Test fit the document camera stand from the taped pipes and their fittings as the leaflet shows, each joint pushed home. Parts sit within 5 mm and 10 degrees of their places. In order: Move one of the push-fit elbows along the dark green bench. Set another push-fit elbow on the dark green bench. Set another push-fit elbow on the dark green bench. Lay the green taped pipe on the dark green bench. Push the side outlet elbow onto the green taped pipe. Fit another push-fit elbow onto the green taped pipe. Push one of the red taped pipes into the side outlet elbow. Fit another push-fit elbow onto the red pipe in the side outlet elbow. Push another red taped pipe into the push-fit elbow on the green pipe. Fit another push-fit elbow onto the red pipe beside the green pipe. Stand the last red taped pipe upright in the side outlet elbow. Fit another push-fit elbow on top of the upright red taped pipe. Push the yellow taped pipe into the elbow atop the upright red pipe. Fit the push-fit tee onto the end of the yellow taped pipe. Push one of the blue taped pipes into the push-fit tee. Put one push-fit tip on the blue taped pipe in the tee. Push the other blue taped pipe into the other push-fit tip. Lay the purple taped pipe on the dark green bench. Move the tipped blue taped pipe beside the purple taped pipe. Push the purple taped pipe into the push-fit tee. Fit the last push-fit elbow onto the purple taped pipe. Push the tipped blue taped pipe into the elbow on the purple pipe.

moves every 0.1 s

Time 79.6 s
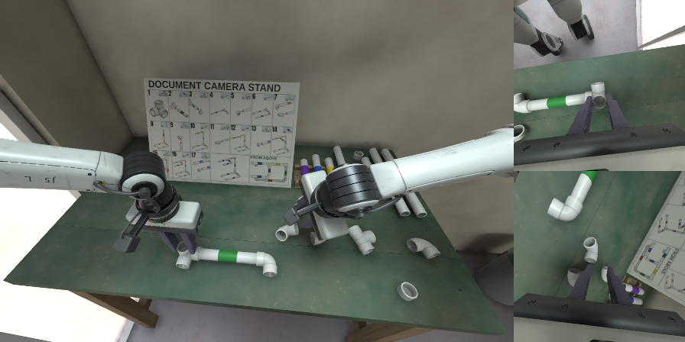C544 R530614330492590542478457588036e605528298 L454621309499600502400499509032e397517277 E490544

R510499521502516508500e510502493
R510499521501516508500
R510499521501517508500
R510499520501516509500
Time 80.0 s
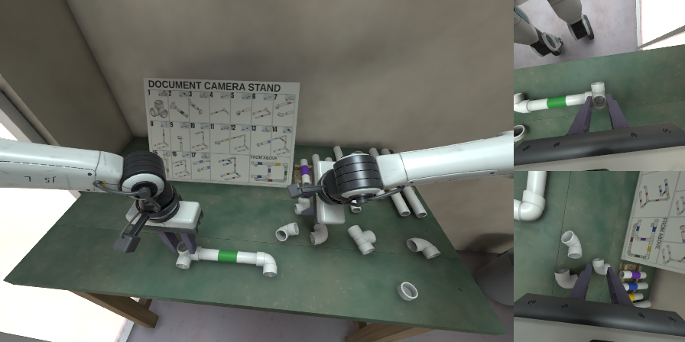C544 R534614339492589546507455589036e609530295 L454621309499600502400499509032e397517277 E490544

R511499521501516509500
R511499521501516508500
R510500521501516508500
R510499521501516508500
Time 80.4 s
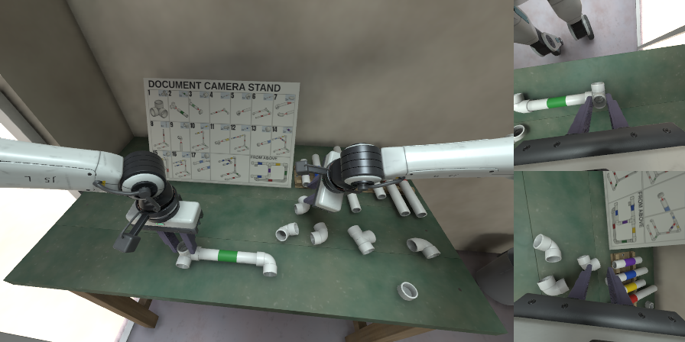C544 R539613349492587549535456583036e612532293 L454621309499600502400499509032e397517277 E490544

R512499520501516508500
R513499519501516508500
R514499518501516508500e505501496
R516499516502516509500e505500495
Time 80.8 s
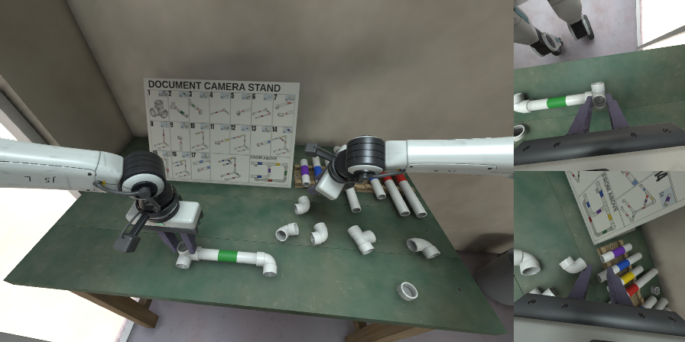C544 R545613357494585552559461571036e614534291 L454621309499600502400499509032e397517277 E490544

R518499515502517509500
R519499513501516508500
R520499513501516508500
R520499513501516508500
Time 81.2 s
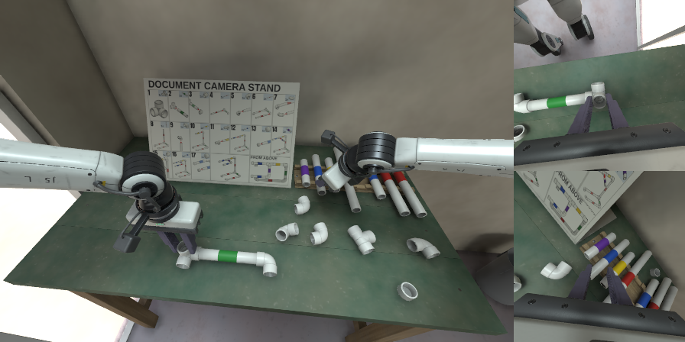C544 R554613363496584554580470552036e617535288 L454621309499600502400499509032e397517277 E490544

R521499512501516508500
R521499512501516508500
R521499512501516508500
R520499512501516508500
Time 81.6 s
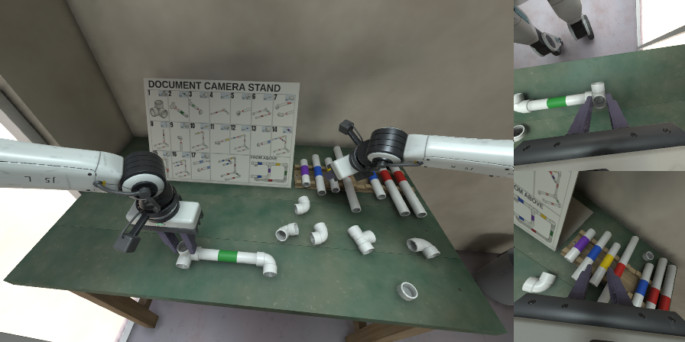C544 R563612369499583556593480530036e619536285 L454621309499600502400499509032e397517277 E490544

R521500512501516508500
R521500512501517508500
R521499512501517509500
R521500512501516508500
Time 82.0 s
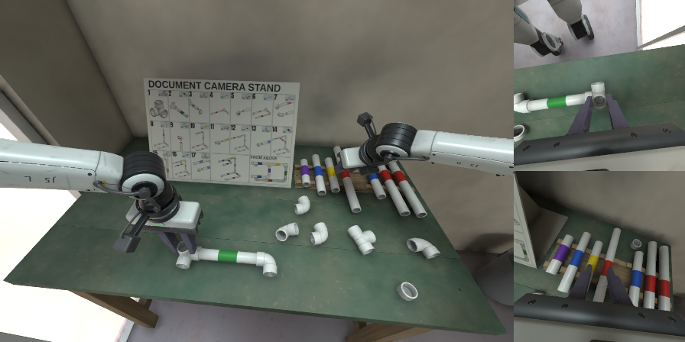C544 R573612374503582557600493505036e621537283 L454621309499600502400499509032e397517277 E490544

R518499510501514507500e501498499
R514499508501511505500
R509499505501507503500
hold
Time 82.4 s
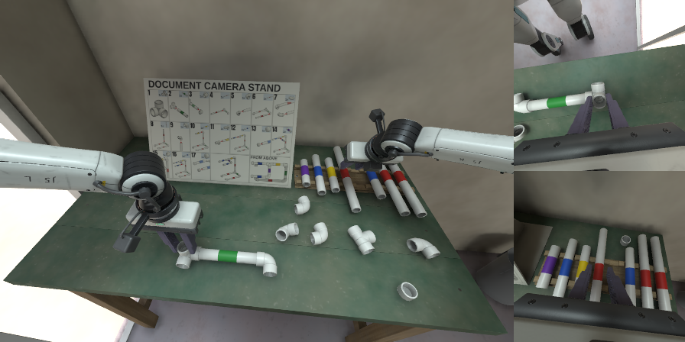C544 R578612377505582557600500490036e621537283 L454621309499600502400499509032e397517277 E490544

hold
R500500500
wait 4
R500510507
R500520514
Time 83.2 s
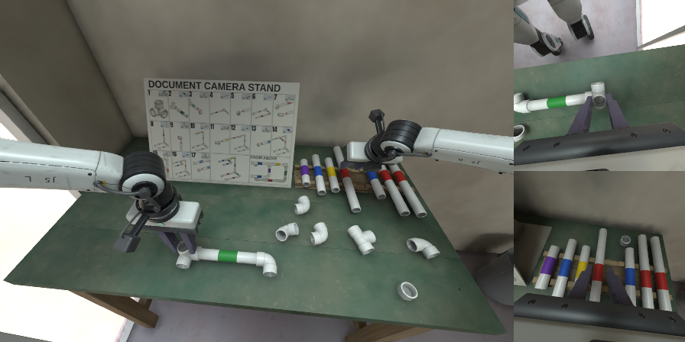C544 R578614378505582557600500491036e620538284 L454621309499600502400499509032e397517277 E490544

R501526518
R501526518
R501519513
R501510508
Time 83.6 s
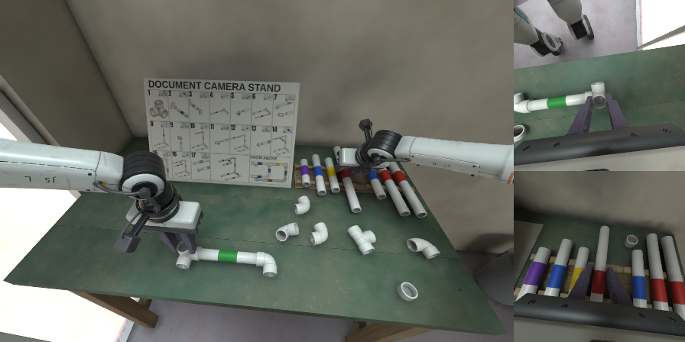C544 R578624385505582557600500491036e615542289 L454621309499600502400499509032e397517277 E490544

R501504503
hold
hold
R500501500500500500464
hold
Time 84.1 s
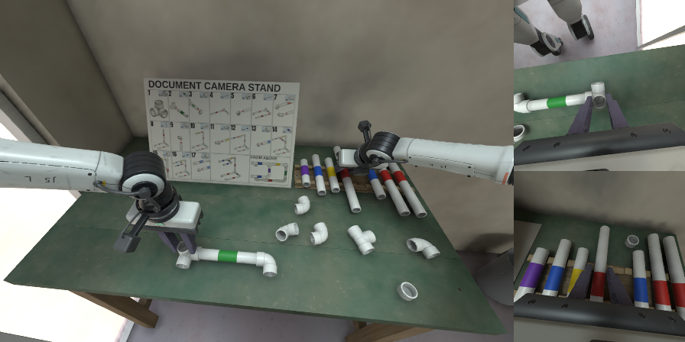C544 R578625386505582557600500491036e614542290 L454621309499600502400499509032e397517277 E490544

hold
hold
hold
hold
R500500501
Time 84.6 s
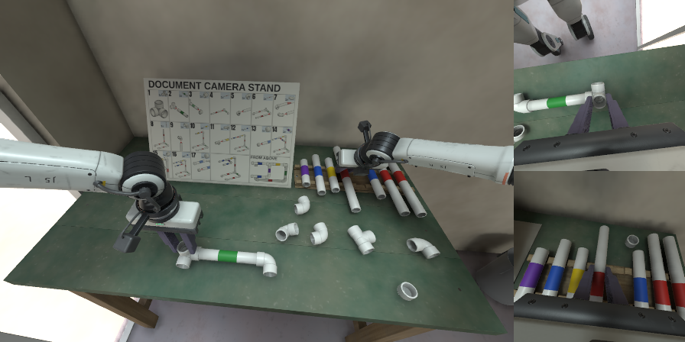C544 R578625386505582557600500491026e614542290 L454621309499600502400499509032e397517277 E490544

R500496501
R500489500
R500479499500499501500
R499473497500498501500
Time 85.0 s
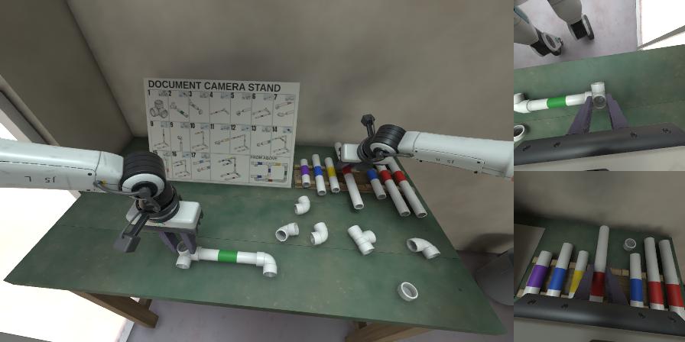C544 R578619386504582557600501492026e616541289 L454621309499600502400499509032e397517277 E490544

R495476490500495500500e510488490
R492483482499491499500e513489486
R490491474499486499500e516493481
R488496468499483499500
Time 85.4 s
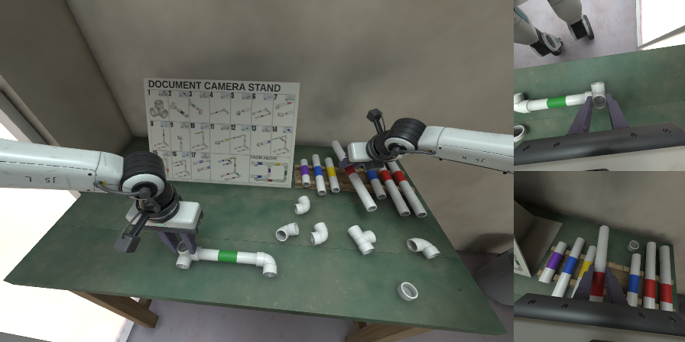C544 R575613376496582557600499509026e621537282 L454621309499600502400499509032e397517277 E490544

R487498465499482500500
R486499465499482500500
R486499465499482499500
R486499465498482499500
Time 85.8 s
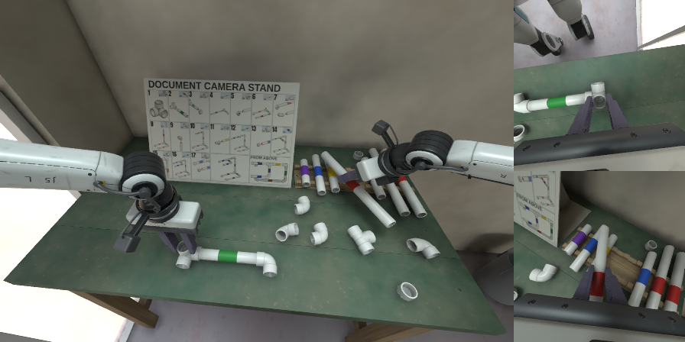C544 R569612361482583553593498536026e628536272 L454621309499600502400499509032e397517277 E490544

R487498465498482500500
R487496465499483500500
R487496464499483499500
R487496464499482499500
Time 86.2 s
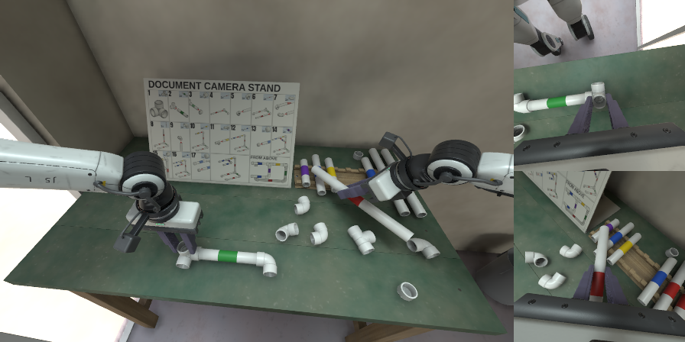C544 R563610345469584545580498559026e632535262 L454621309499600502400499509032e397517277 E490544

R487496464498482500500
R487496464498482500500
R488499464499482499500
R488501464499482499500
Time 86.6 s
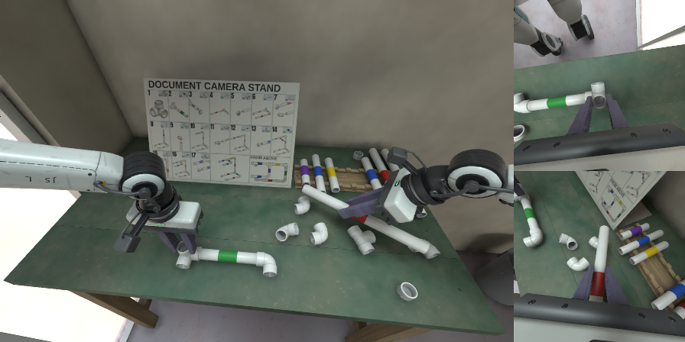C544 R557610329459585533561498579026e635535254 L454621309499600502400499509032e397517277 E490544

R488504464499482499500
R488506464499482499500
R489509463499482499500
R489511463499482500500
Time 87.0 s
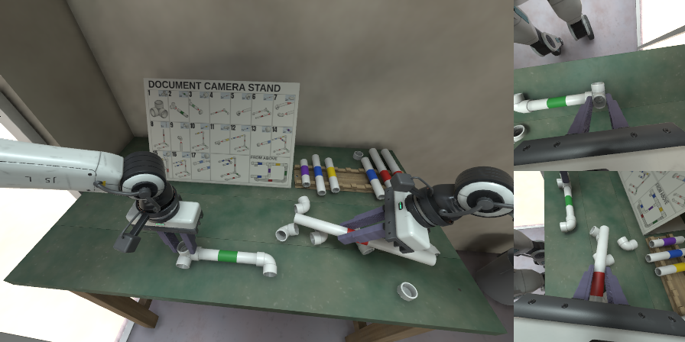C544 R552613313453586520537498593026e636535249 L454621309499600502400499509032e397517277 E490544

R489513463498482500500
R489513465499482499500
R488514470499485499500
R488516477499489499500
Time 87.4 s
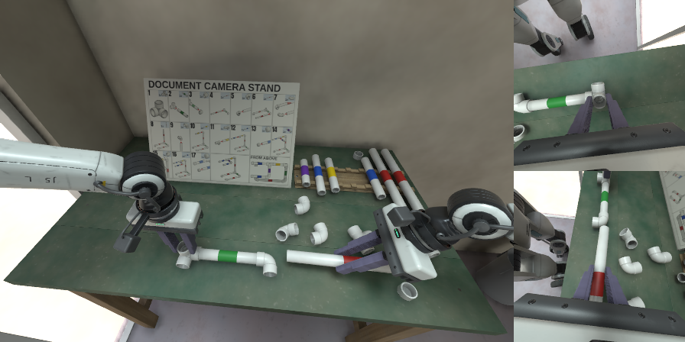C544 R547619298450587507513500599026e636535249 L454621309499600502400499509032e397517277 E490544

R490516487499493500500
R492514495
R495508500
hold
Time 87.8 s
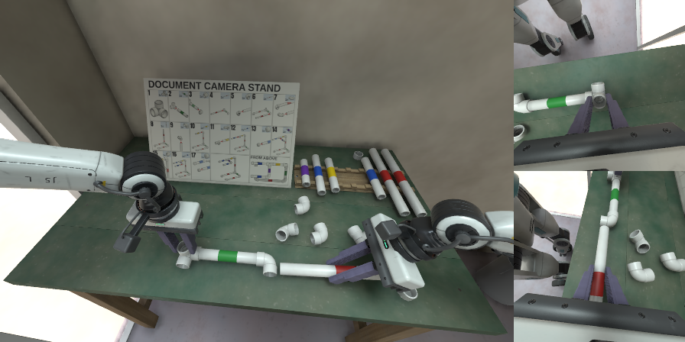C544 R543624296450586504509500600026e635536254 L454621309499600502400499509032e397517277 E490544

R501500500
hold
hold
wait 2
R497500501
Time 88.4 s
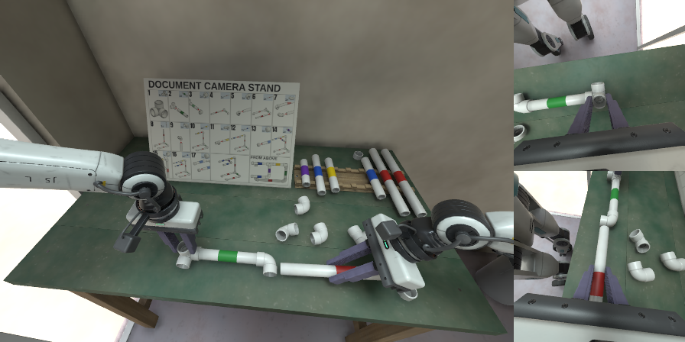C544 R544624296450586504509500600026e635536254 L454621309499600502400499509032e397517277 E490544

R494500501501500500500
R492500501 L501500500
R492500501 L503500499
R492499501 L504500499
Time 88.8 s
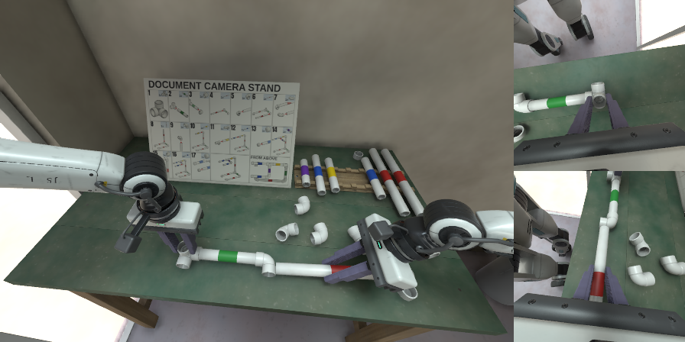C544 R541624296451587505509500600026e634537257 L454621309499600502400498509032e397517277 E490544

R491499501 L506499499
R489498501 L508499499
R488498501 L510499499
R486498502501501502500 L511500498
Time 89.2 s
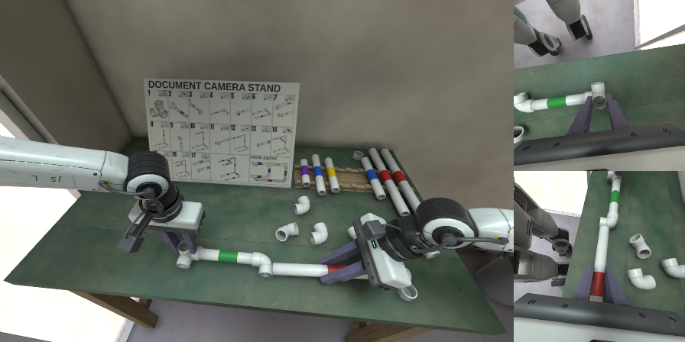C544 R539625297452588504509500600026e633538260 L455621309497600502400497509032e398517278 E490544

R485498502 L512500498
R485498502 L514501498
R484498502
L515501497
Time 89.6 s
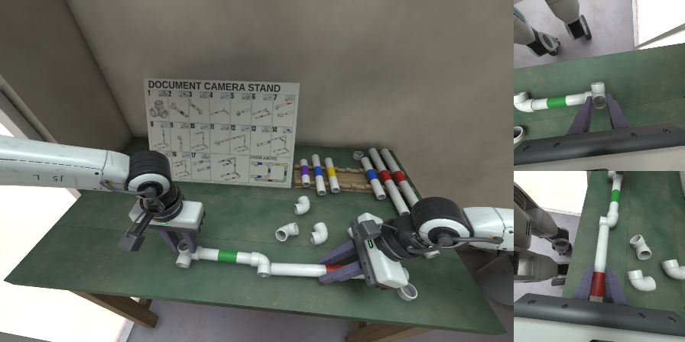C544 R538625297453588504509500600026e632538262 L454621310496600502401496509033e398517278 E490544

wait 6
R487497502 L514501497
R490497502 L512501497
R494497501 L509501498
R500496500 L505500499
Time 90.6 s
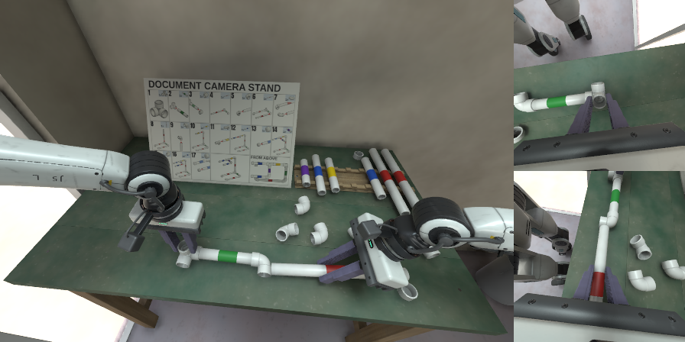C544 R538625296453588504509500600026e633538261 L455621309497600502400497509032e398517278 E490544

R505493500 L502499500
R510490499 L499499500
R512484499 L497497500500499500500
R511479499 L499494500500497500500
